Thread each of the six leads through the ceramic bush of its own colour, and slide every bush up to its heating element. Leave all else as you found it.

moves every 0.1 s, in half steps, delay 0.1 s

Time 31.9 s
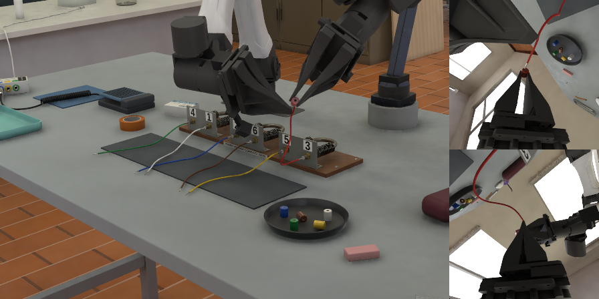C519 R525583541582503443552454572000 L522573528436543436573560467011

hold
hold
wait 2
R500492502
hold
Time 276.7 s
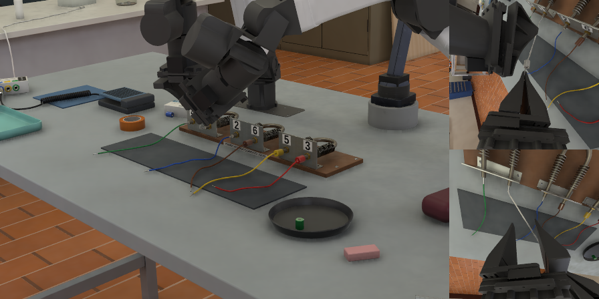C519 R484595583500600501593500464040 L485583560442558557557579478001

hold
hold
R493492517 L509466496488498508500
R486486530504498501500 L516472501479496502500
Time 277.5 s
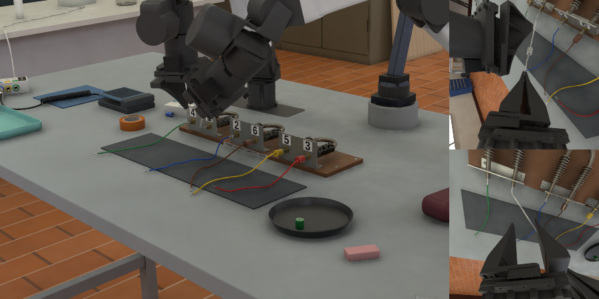C519 R481595585500600501593500463040 L486581561441565548558575470001

L509460487
hold
hold
hold
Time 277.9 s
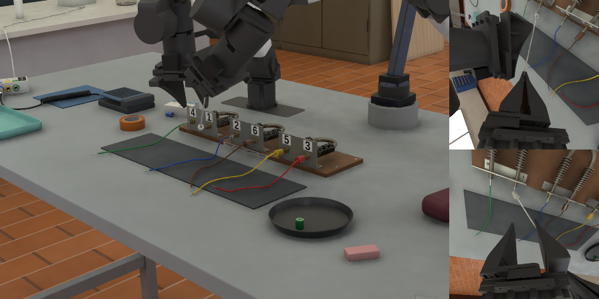C519 R481595585500600501593500464040 L486579562438568539558573464001

hold
L509476486
hold
hold
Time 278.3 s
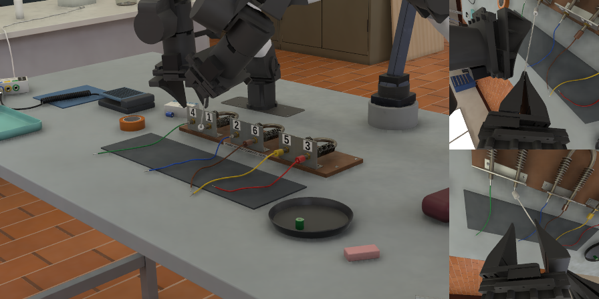C519 R481595585500600501593500464040 L486579561439569539559572464001

hold
hold
hold
hold
R500502508497496504492 L503512484500500502500
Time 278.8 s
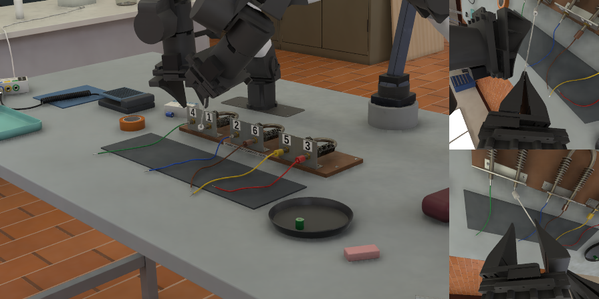C519 R481595585500600501593500464040 L486579561439569538559572464001

R502516500495492505500 L500544480508504500500
R506532499493490505500 L498562471515506499500
R507542495489488504500 L494566460518506502500
R510548492487486504500 L491574455520506502500
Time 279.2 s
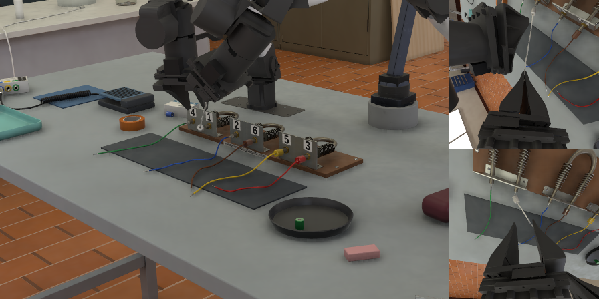C519 R483598587501600503594500465032 L487582560440568541559573465001

R513548486485484503500 L490574451520506502500
R512546482485486503500 L485552452517506507500
R510544480485490501476 L477530454514504513500
R499532484492506498500 L465516462514502513500
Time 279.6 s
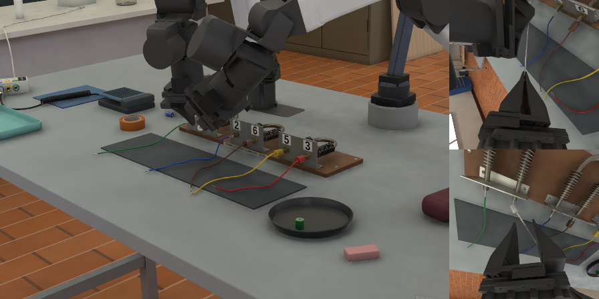C519 R485607588501600503595500470031 L486591556442565549560575471001

R488524489499522496500 L453512468514500513500
R477518493504540493500 L444512476514498511500
R470522498508552491500 L443522489515498507500
R464522505510560490500 L439530498515498505500
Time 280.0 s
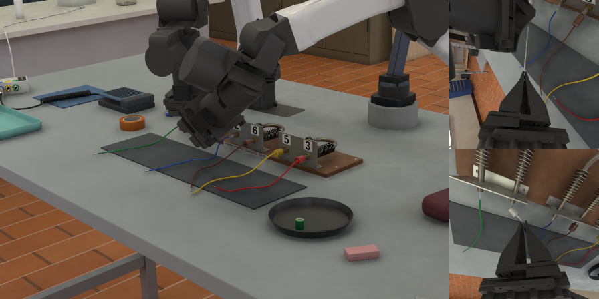C519 R483609588502600503593499463006 L482594555442560555557578475001

R467522514512564490500 L437536508515500505500
R474522529516564489500 L440534514513500507500
R478526540521560488500 L449530520513500507500
R487522542521550488500 L464520517
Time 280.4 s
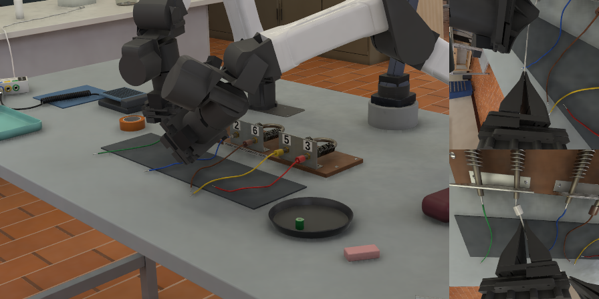C519 R478612590507600505579497439006 L475599557442556559556580479001

R497518536518536489500
R504512529 L478504498
hold
hold
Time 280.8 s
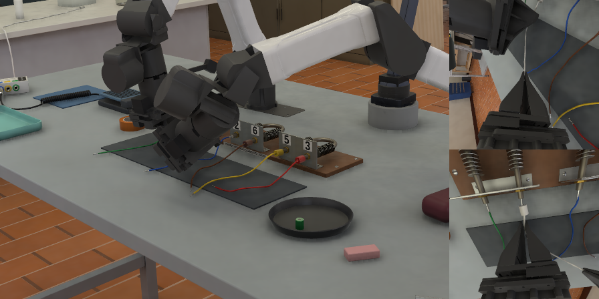C519 R476614592511599506568497427006 L473600560442555561556580481001

hold
hold
hold
hold
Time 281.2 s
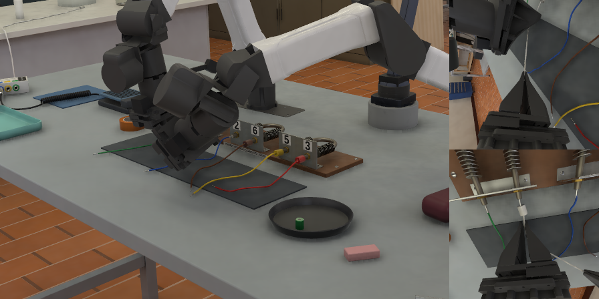C519 R476614592511599506568497426006 L473600560442554561556581481001

hold
R501502516504504499500 L490504490
R498496512497504504500 L492500490
R502496513495504505500 L496490489503498507500
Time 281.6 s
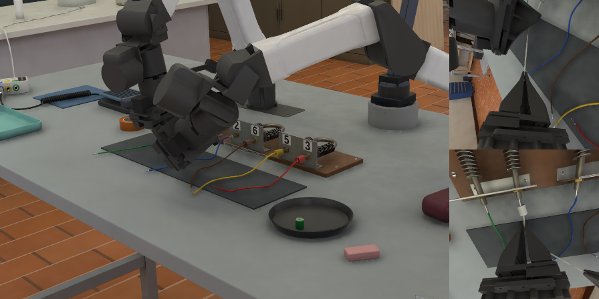C519 R476614592511599506568497426006 L473600560442554561556581481001

R507496516 L498480489503498507500
R509490516 L498472487502498509500
R509488514495502505500 L499460485
R510488512 L497454483502498511500
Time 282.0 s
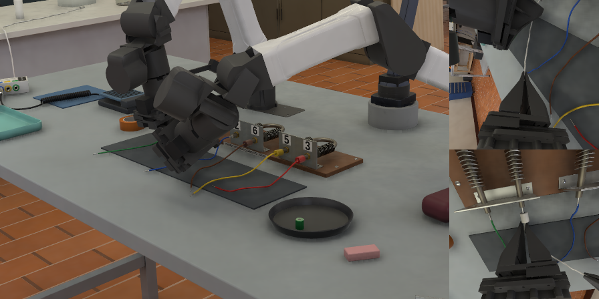C519 R478614595511599506567497426006 L473600560442554561555581481001

R512490513
R512490513 L497454485502498511500
R509492514
R509492514
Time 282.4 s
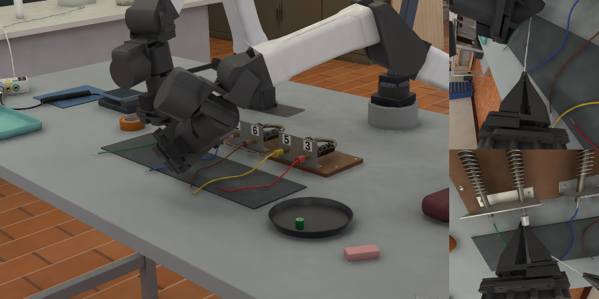C519 R479614595510599504568496426006 L473600559441554561555581482001

hold
hold
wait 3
R506492509499502504500
R507494507495502505500
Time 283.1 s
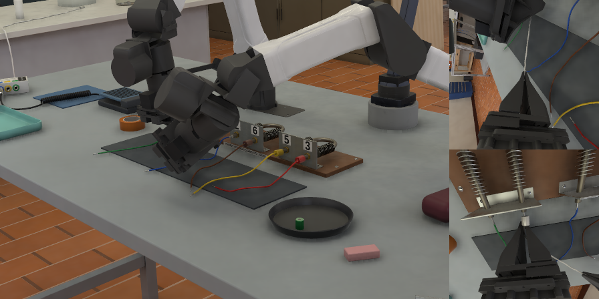C519 R479614595509600503568496426006 L473600559441554561555581482001

R512494511
R518494514
R521492517
R521492517
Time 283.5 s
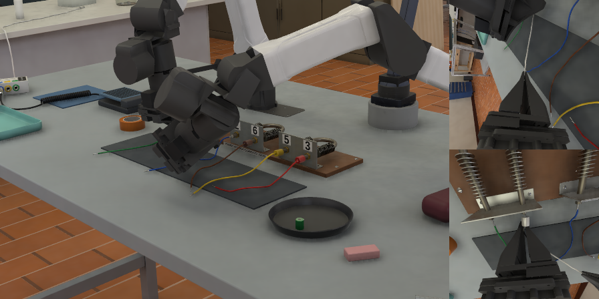C519 R479614596507600500567495426006 L473600559441554561555581482001

R521492518
hold
hold
hold
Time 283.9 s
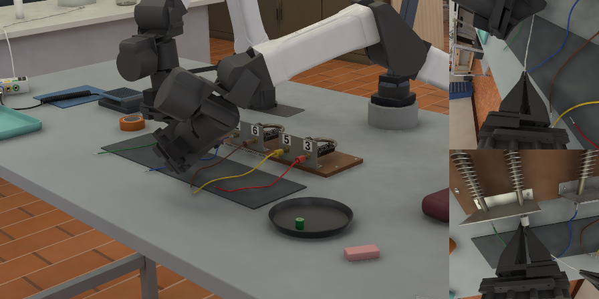C519 R480614595505600498567495426006 L473600559441554561555581482001

hold
hold
hold
hold
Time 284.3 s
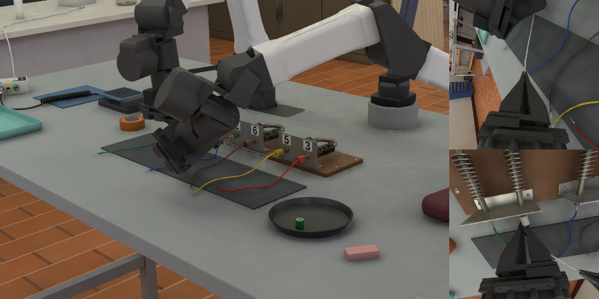C519 R480614595505600498567495426006 L473600559441554561555581482001

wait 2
R514490513505500497500 L502486490501500504500
R509488508502500498500 L506510489502502498500
R506490501 L506514483503502496500
R505492497 L505512476
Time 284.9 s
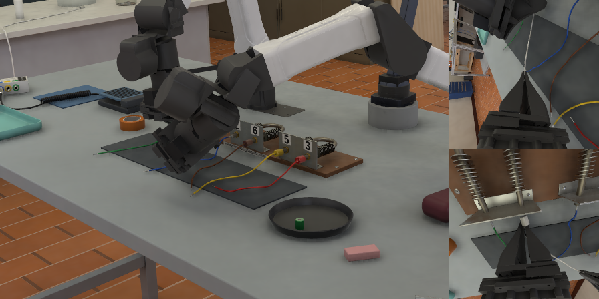C519 R480614595505600498567495426006 L473600559441554561555581482001

R505494495 L504510472
R505496495505500497500 L504514472
hold
hold
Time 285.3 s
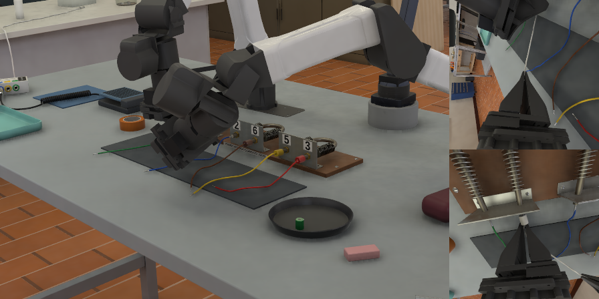C519 R480614594505600497568495427006 L473599558441553562554582481001

R505502503
hold
hold
hold
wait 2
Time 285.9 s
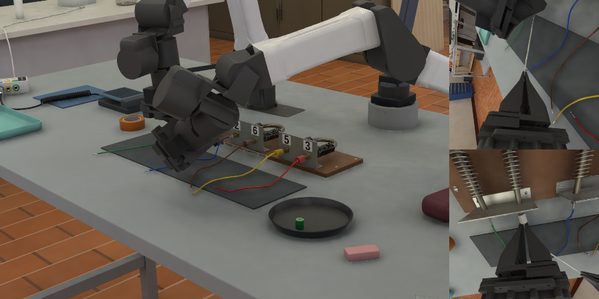C519 R480613594505600497568495427006 L473599558442553562555581482001

R505500503500502500500
R505496503495502503500
R511496508493502505500
R517496516
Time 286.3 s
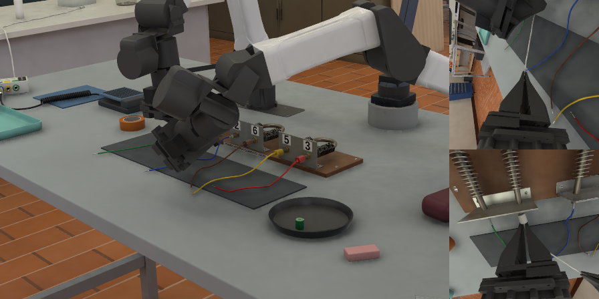C519 R480613594505600497568495427006 L473599558442553562555581482001

R519494518
R517492516
hold
R515496515
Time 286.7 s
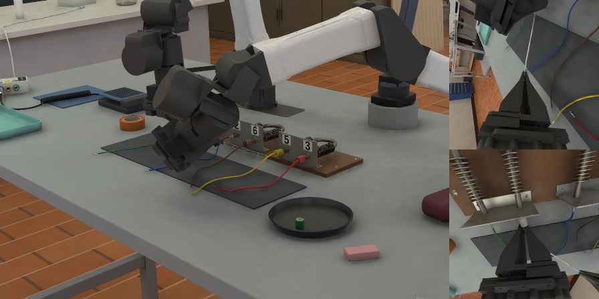C519 R481613595503600494568494427006 L473599557442553562556581482001

hold
hold
hold
hold
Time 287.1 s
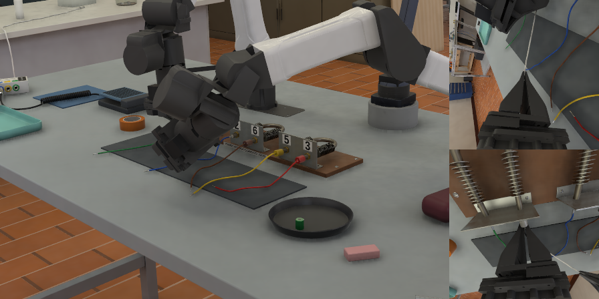C519 R481613595502600493568493427006 L473599557442553562556581482001

hold
R504466499492492498538 L509518487503502496500
R496440481482484498500 L516512491502502498500
R488430459469474500500 L517494495502504502500
R479432434457466501500 L518476502501506506500
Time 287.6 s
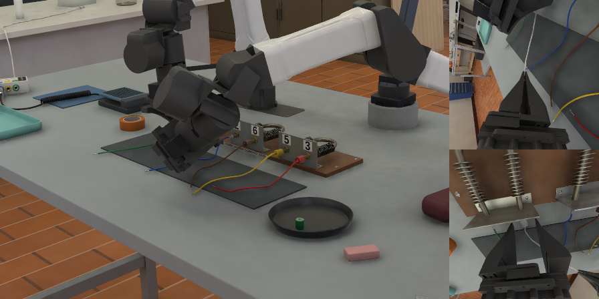C519 R480611595503599490570491429044 L474601557443554562557581482001

R481450425455460501500 L512462502500506512500
R486474428458456496500 L504446499498508518500
R490488429458454496500 L505446497
R489492424456452495500 L507452495501508516500
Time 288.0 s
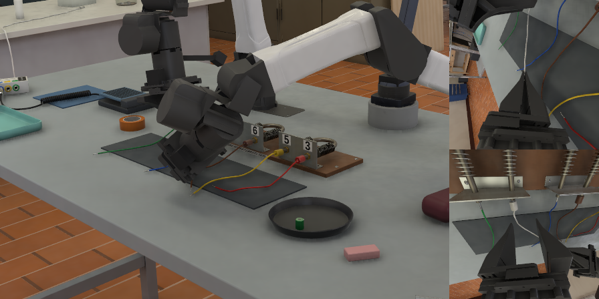C519 R479606587507597476581480444044 L476602558445554564557580482001

R489496422456452495500 L511458494502506513500
R489496422456452495500 L514462493502506511500
R488492420456454495500 L516464493502506509500
R488488420456454497500 L514462493500504508500
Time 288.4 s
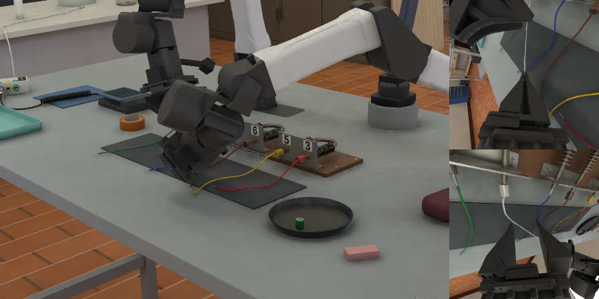C519 R479606580516591463589470466044 L477603558446553565556580481001

R488490420454454497500 L514462493
R495500424456454497500
R511522435460458494500
R525542448469462494500 L506458493500502508500
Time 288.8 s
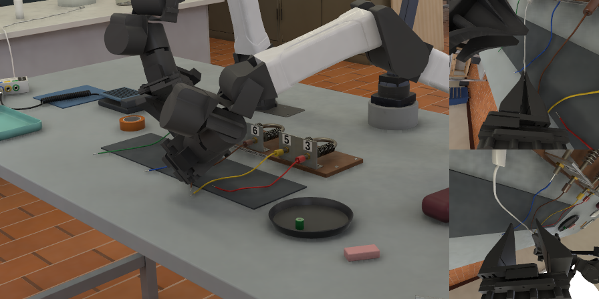C519 R479606572526584452593464488044 L478603558447553566557580481001

R526540460
R521534476485480495500
R519526486491486496500
hold
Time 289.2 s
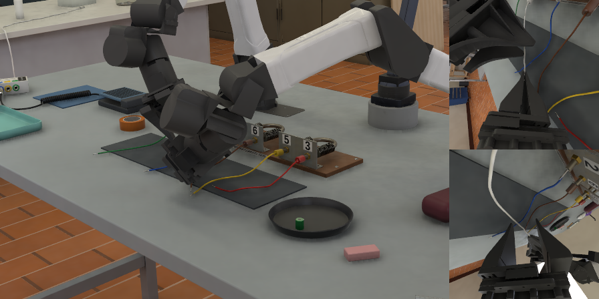C519 R481609568532579449593463500044 L478603558447553566557580481001

hold
hold
hold
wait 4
R510518500499496496460
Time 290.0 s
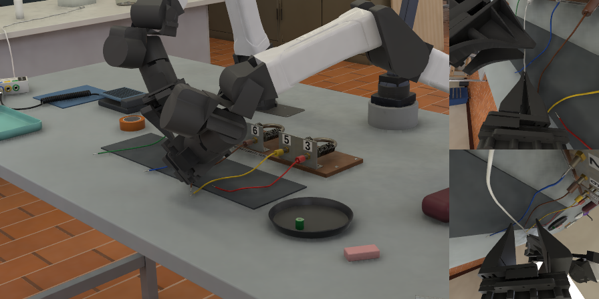C519 R481609567532579447593463502044 L478603558447553566557580481001

R510518500499496496460
R510518500499496496465
R508518500
hold
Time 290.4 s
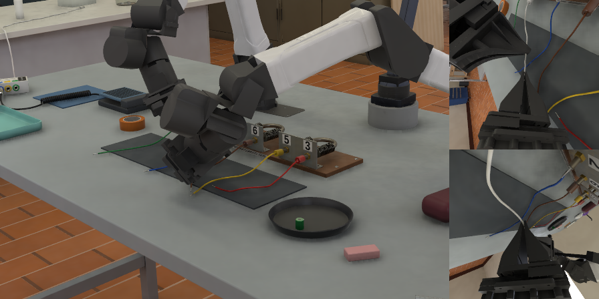C519 R481609567533578447593463502000 L478603558447553566557580481001

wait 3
R506516499 L502454492500502510521
R504514499502498498500 L502452490498502510524
R495512505510504502500 L504442480493500507500
R481508513521512506500 L510432469487498505500
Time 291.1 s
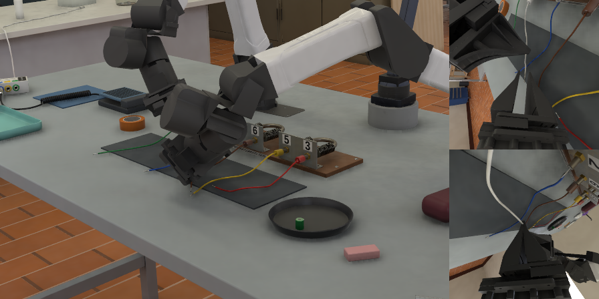C519 R481609567533578447593463502000 L479603558447553566557580481025

R465508522532520513500 L519424455479498502500
R452508527541526519500 L528426442472496498500
R443508529545530521500 L538438432467496493500
R441512537549532522500 L545456428466498489500
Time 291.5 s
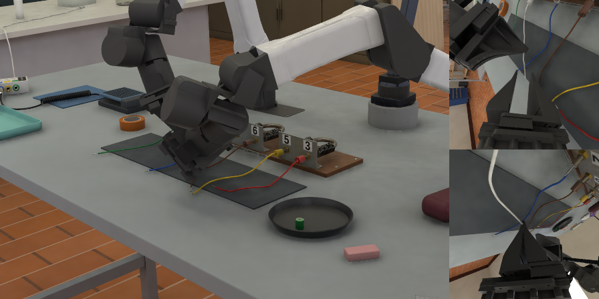C519 R477609568525584452595468493000 L480599554448557563558578477025

R443514541553534523500 L552486427465500483500
R444514546553534523500 L557516428466500477500
R445514548553534523500 L561540433467500473500
R449514549553534523500 L564558435468500467500
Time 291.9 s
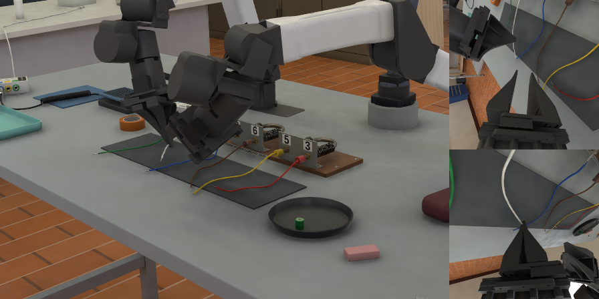C519 R469609571510594466595481475000 L484594544448567553560573466025

R461528543549530520500 L566556436466502467500
R472540537544526517518 L561544433465502471500
R486540530534520513500 L559540428465502472500
L562536427467502473500
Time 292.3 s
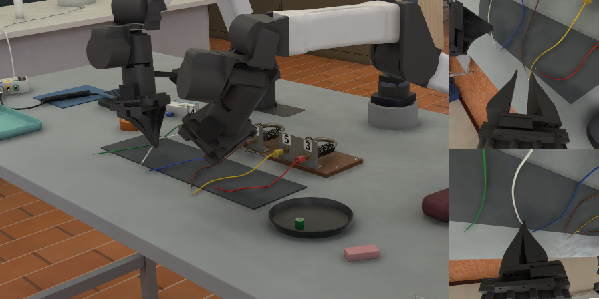C519 R463612575498599483592495461015 L491598537455579542567561457025

L560524424464500476500
R496500507507508504500 L561514422464500476500
R493468507503516505500 L561494422461500482500
R487438505499526506500 L561472422460500486500
